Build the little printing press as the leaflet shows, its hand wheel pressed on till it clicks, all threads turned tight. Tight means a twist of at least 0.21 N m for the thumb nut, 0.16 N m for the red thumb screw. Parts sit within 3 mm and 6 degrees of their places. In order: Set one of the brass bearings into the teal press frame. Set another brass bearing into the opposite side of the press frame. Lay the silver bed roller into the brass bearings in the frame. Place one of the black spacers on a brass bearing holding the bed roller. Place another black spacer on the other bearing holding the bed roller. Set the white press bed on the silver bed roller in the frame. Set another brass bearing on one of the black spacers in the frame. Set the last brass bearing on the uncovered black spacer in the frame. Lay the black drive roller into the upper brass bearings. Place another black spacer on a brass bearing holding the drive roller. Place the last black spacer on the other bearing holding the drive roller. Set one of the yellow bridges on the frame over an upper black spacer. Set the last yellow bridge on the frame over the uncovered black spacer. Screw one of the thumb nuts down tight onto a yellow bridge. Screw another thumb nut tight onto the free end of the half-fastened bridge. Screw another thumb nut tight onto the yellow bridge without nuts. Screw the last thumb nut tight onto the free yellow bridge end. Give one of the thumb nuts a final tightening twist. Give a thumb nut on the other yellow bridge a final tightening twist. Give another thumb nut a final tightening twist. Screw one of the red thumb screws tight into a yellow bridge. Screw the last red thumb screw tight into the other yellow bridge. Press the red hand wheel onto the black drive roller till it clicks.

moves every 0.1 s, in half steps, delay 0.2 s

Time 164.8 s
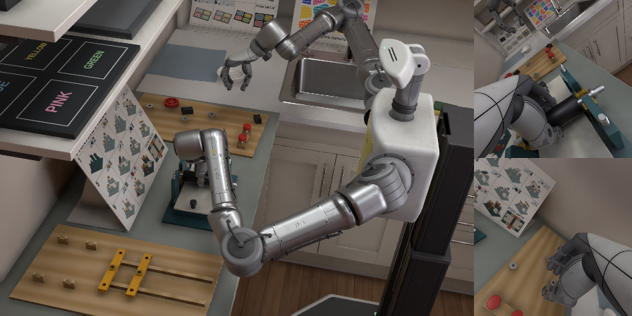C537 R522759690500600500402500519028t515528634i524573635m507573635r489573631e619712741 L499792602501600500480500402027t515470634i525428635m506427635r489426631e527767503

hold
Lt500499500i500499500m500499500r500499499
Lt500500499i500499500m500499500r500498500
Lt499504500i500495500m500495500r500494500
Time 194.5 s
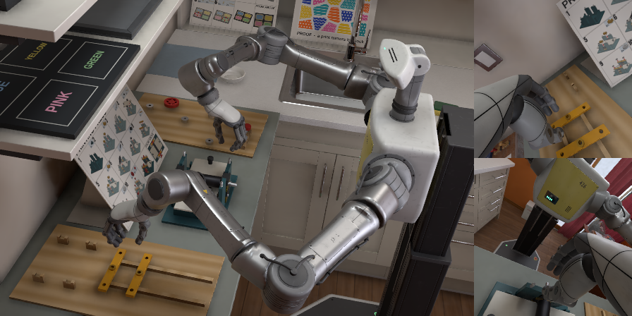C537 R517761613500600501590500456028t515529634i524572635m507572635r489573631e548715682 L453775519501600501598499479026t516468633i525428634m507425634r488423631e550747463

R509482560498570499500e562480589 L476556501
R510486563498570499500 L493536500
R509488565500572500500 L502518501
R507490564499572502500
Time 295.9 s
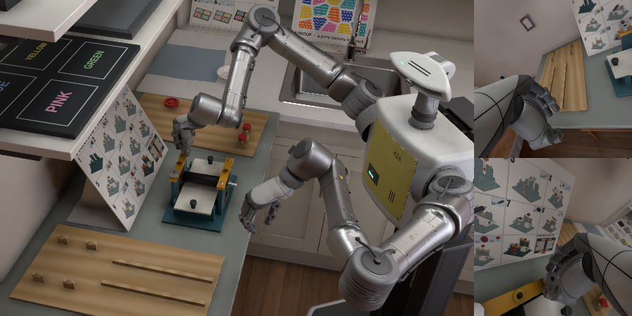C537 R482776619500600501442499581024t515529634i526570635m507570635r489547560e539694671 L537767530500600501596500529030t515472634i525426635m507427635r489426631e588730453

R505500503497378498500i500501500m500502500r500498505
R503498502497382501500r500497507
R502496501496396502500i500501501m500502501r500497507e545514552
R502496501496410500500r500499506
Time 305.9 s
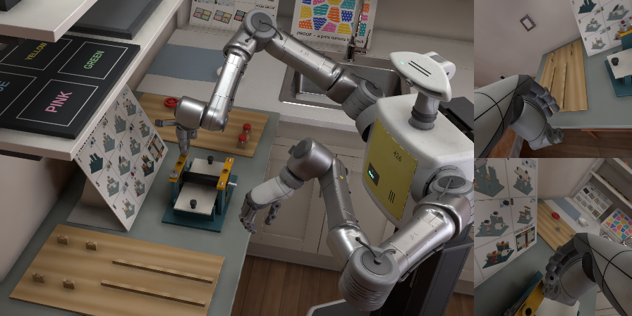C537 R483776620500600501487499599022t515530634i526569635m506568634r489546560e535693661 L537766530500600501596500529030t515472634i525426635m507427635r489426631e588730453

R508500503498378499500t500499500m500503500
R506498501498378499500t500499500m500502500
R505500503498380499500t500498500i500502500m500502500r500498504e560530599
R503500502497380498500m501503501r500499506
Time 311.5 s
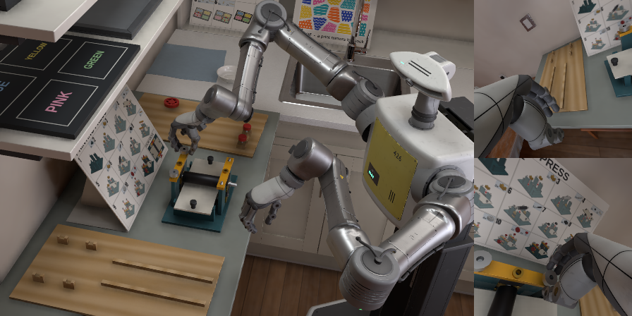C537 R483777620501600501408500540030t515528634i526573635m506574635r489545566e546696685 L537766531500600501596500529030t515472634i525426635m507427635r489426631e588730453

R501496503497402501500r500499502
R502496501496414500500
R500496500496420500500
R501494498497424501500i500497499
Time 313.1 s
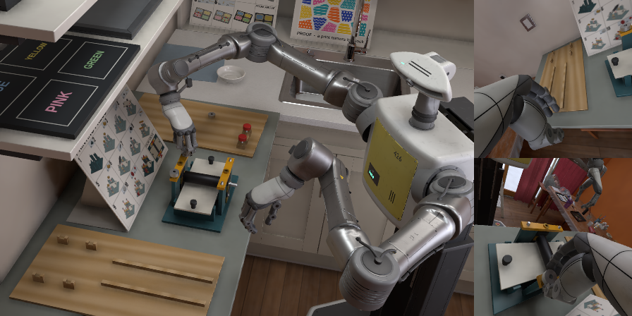C537 R483777620500600500552500415022t516534634i525574635m507569635r489544570e539715685 L537767531500600501596500529030t515472634i525426635m507427635r489426631e588730453

R507496497500606500500t500514496i499492499m500492498r500500497
R506496499499602502500t501517494i499491498r500500497
R504498498499594502500t501519493m500492497r500501497e546464531
R504498498498586503500t501519493r500501497
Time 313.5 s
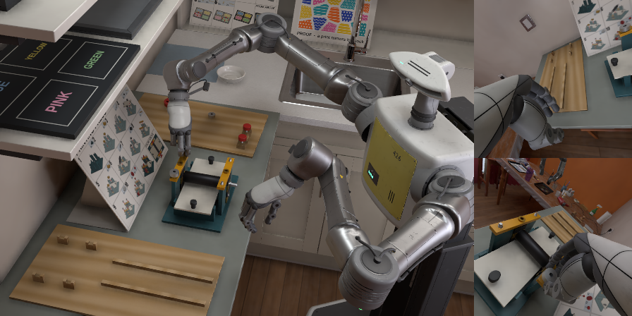C537 R483777621500600502497502400018t516535634i526572635m507567634r489544566e549710696 L537766531500600501596500529030t515472634i525426635m507427635r489426631e589730453

R503496495498580503500t501518494i498493498m500493497r500501497
R504496493498578503500t501518494r500501498
R503496492498582503500t501518494m499494498e498498499
R503496492498586503500t501518494r500502499e484498485
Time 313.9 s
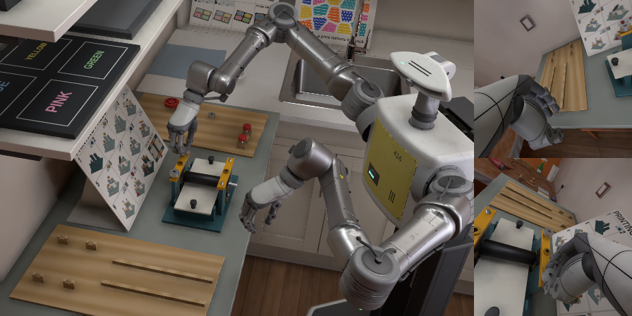C537 R483777621501600501437502422018t516535634i526571635m507567634r489545562e557705702 L537766531500600501596500529030t515472634i525426635m507427635r489426631e588730453

R501498491501594503500t501518494i499494499e467498470
R500498493502606501500t501518494m500495498e449496449
R498496492501616503500t501517494i499495499
R497498493502620504500t501517494m500496498e429484406
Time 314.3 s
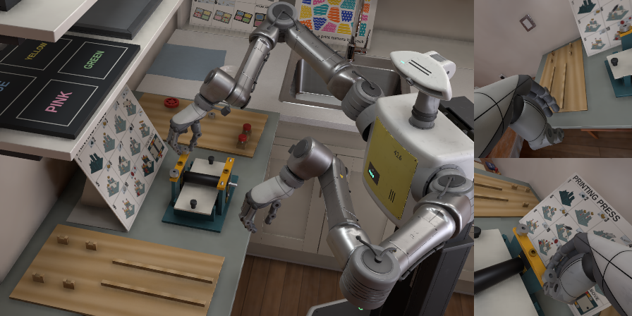C537 R484777621501600500403501475018t516534634i525570635m506566634r489547560e556704700 L537766531500600500596500529030t515472634i525426635m507427635r489426631e589730453

R497498493503622502500t501517495i500497499
R494496494504622500500t501518495m500498499
R494496494504622500500t501520494i500497499m501497499e442490390
R495498497503620499500t502519494i500496499m500495498e453484390
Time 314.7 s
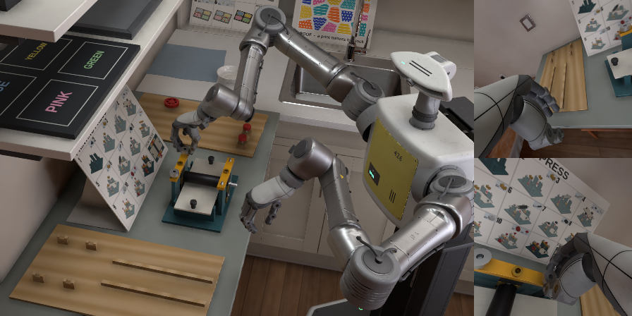C537 R484777620500600499419501558018t516533634i525570635m506565634r489547560e543702684 L537766531500600501596500529030t515472634i525426635m507427635r489426631e588730453

R495498497503608499500t502519494m500495498e470468394
R494496499504576500500t502518494e486466413
R494496501503538502500t501511497i499497499m500497499e495476447
R494496501502500501500t500501500i500499500m500499500
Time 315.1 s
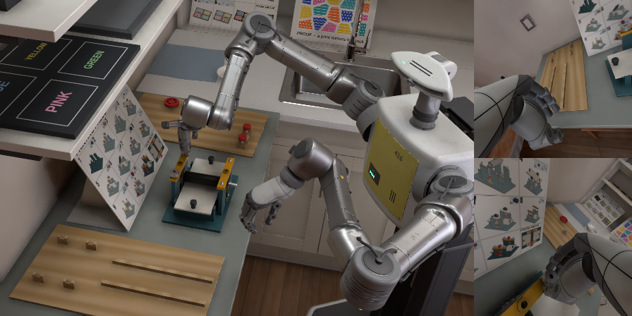C537 R484777620501600499491501600018t516534634i525570635m506566634r489547560e534697663 L537766530500600501596500529030t515472634i525426635m507427635r489426631e588730453

R496496502502480501500t500499500i500499500m500499500
Rt500499500i500500499m500500499
Rt500499500i500501500
R498498499500498500500i500502500m500501499
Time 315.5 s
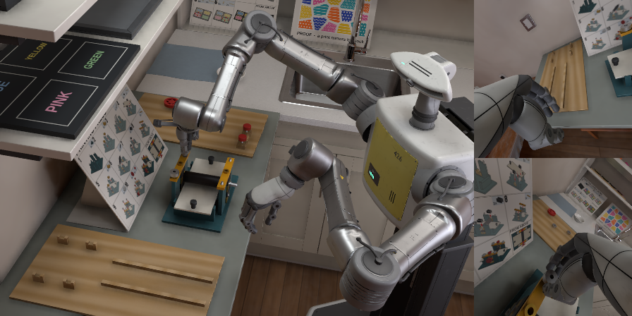C537 R484777620500600500500500600021t516532634i525571635m506568635r489547560e534694658 L537766530500600501596500529030t515472634i525426635m507427635r489426631e588730453

Rt500497500i500504501m501503500
Ri500502500
Rm501502500
R504498500500482500500i500498500
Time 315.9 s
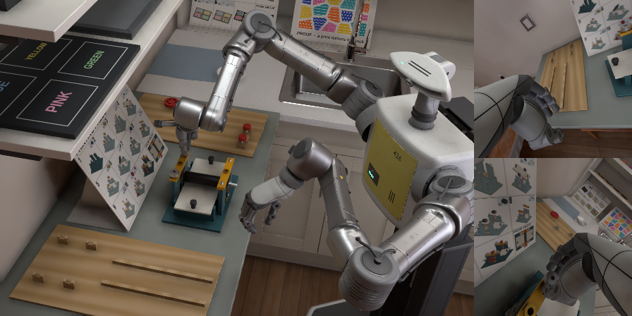C537 R483777620500600501497499600025t515530634i525573635m506570634r489547560e535694658 L537767530500600501596500529030t515472634i525426635m507427635r489426631e588730453

R506498501500438500500i500498500m500500499
R508498503500400500500m499499500e529496570
R508498503497386501500e539500588
R506498501497382501500e544512599
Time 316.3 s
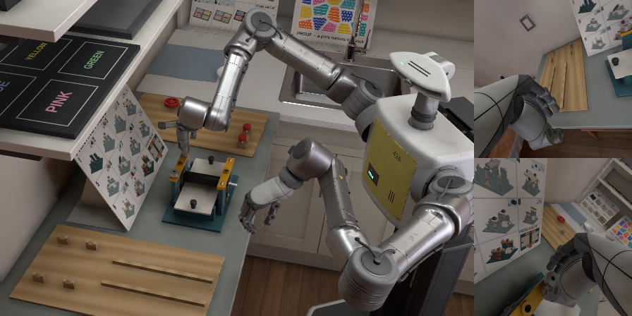C537 R483777620500600501477499597028t515528634i525572635m507572634r489547560e536693663 L537767530500600501596500529030t515472634i525426635m507427635r489426631e588730453

R503500502497382501500t500499500i500501500m501502500r500498504
R503500502499388502500i500502501m501503501r500499505
R503498502499402502500r500499506
R502498501497424501500t501503500i500498500m500498500r500498508e540516553
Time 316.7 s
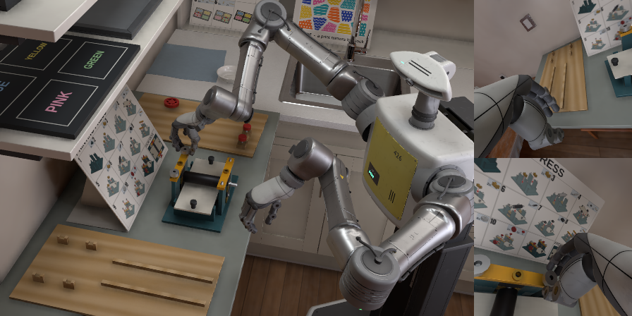C537 R484777620501600501411500546028t515528634i525572635m506572634r489546561e546695683 L537766531500600501596500529030t515472634i525426635m507427635r489426631e588730453

R503496499497460501500t501505500i500494500m500495500r500498506
Rt501505500m500495500
Rt501504500i500499500m500496500
Rt500499500m500495500
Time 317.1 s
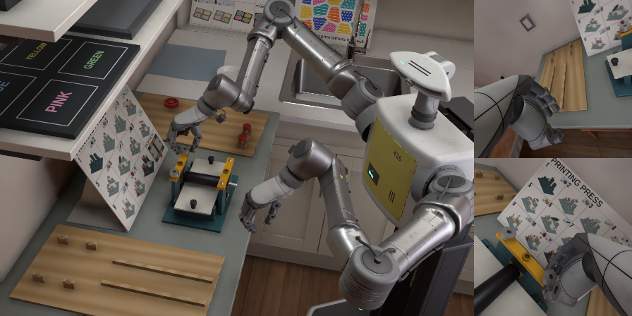C537 R484777620500600501400500494025t515530634i525571636m507571635r489544571e554698695 L537766531500600501596500529030t515472634i525426635m507427635r489426631e588730453

Rt501510497i499492498m500496498r500500499
Rt502522493i498486496m500491496r500500497
R503498499t502525491i498485495m499490495
R503498499500508500500t502525491i498485495r500500497
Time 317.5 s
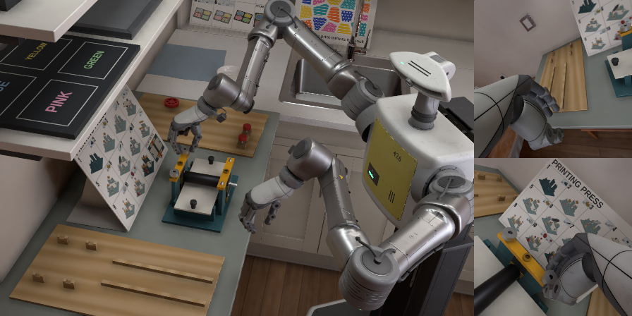C537 R484777620500600500400500494021t515532634i525570636m507567635r489544571e554699696 L537767531500600501596500529030t515472634i525426635m507427635r489426631e588730453

R501498498500530500500t502525491r500500497
R501498498500550500500t502524491r500500497
R502496497500558500500t503528489i498483494m500491496r500500497
R502496497502550501500t503531487i497481493m500490495r500501497e469484452
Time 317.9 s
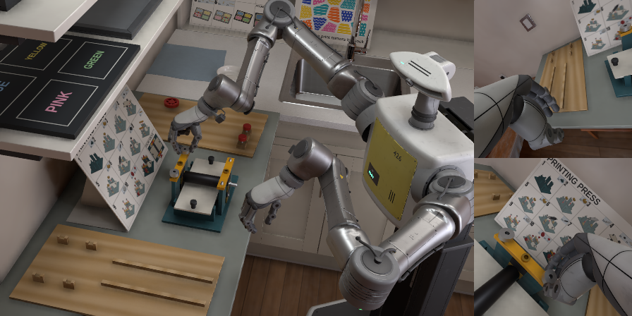C537 R484777620500600500400500503018t516533634i526569636m506565634r489544567e553698694 L537766531500600501596500529030t515472634i525426635m507427635r489426631e588730453

R500496496502528501500t503534485i496480493m500488495r500501497
Rt503534485r500501497
R501496498t503533486m500489495r500501498
Rt503532487i498481493m500490495
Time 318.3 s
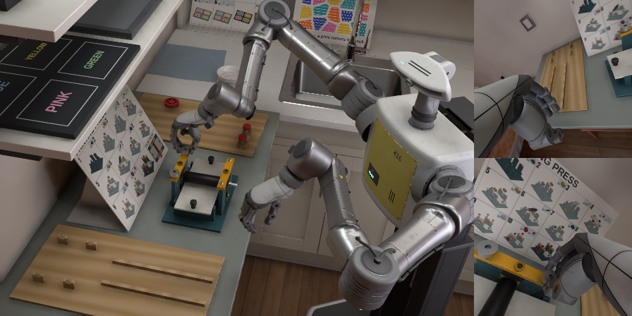C537 R484777620500600500407500536017t516534634i526568635m506565634r489545563e548696687 L537766531500600501596500529030t515472634i525426635m507427635r489426631e588730453

R499498497500508500500t502529489i498482494m500491496r500502499
R499498497500532500500t502528489i497483494m500492496
R499496497502550501500t502526490i497484495m500493497
R499498494502558501500t502526490i497485495
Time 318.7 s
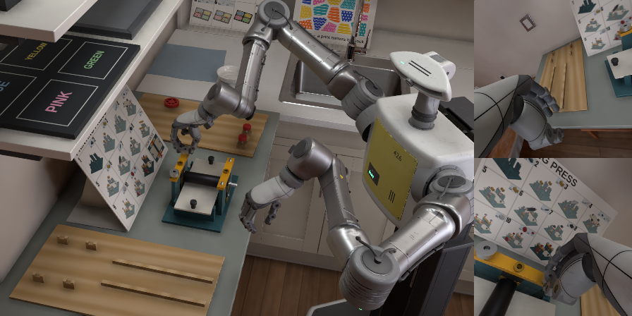C537 R484777620500600500408500538017t516533634i527568636m506565634r489546561e547696686 L537766531500600501596500529030t515472634i525426635m507427635r489426631e588730453

R500498496502550501500t502525491m500494497e473488445
R499496497500528500500t502525491i497486495
Rt502526490
Rt502527490i498485495m500493497
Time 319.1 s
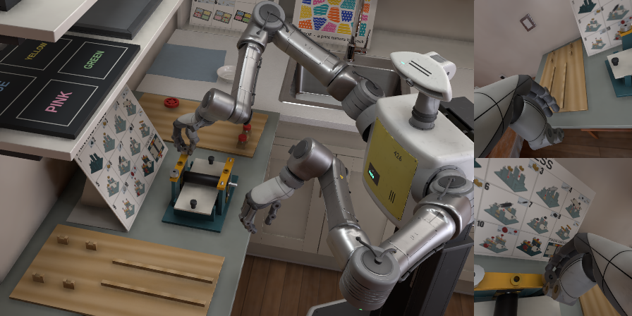C537 R484777620500600500428500569017t516533634i526568636m506565634r489547560e542694677 L537766531500600501596500529030t515472634i525426635m507427635r489426631e588730453

Rt502528489
R499496497502510501500t502529489i497484494m500492497
R499498497500532500500t502528489
R498498496500550500500t502528489
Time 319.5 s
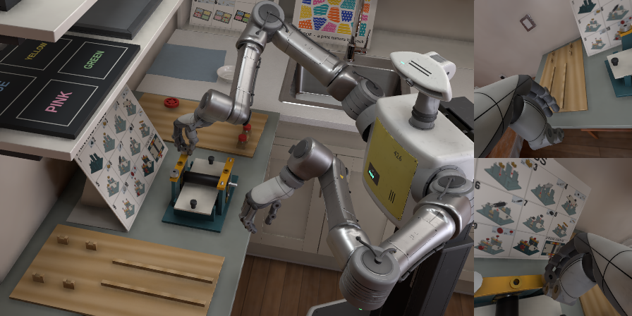C537 R484777620500600500431500572017t516533634i526568636m507565634r489547560e542693675 L537766531500600501596500529030t515472634i525426635m507427635r489426631e588730453

R498496496500558500500t502528490
R499496497502550501500t502528489
R498496499502526501500t502528489
R498496499500508500500t502528490i498484495m500493497
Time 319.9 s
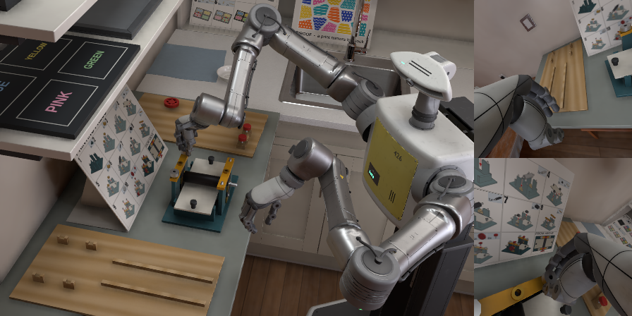C537 R484777620500600500457500590017t516533634i525568636m507565634r489547560e538693668 L537766531500600501596500529030t515472634i525426635m507427635r489426631e588730453

Rt502528490
Rt502528490
R498498499500510500500t501526490e495496482
R498498499500532500500t501525491i498485495m499494498
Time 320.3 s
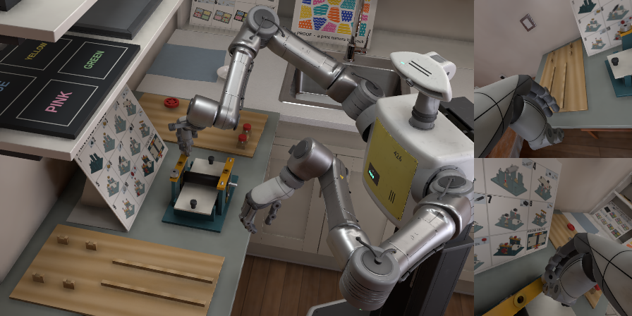C537 R484777620500600500468500595018t516533634i526568636m507565634r489547560e537693665 L537766531500600501596500529030t515472634i525426635m507427635r489426631e588730453

R498496499502550501500t501525491i498486495
R498498499502558501500t501524491
R497498501500550500500t501524491
R497496501500528500500t501524491
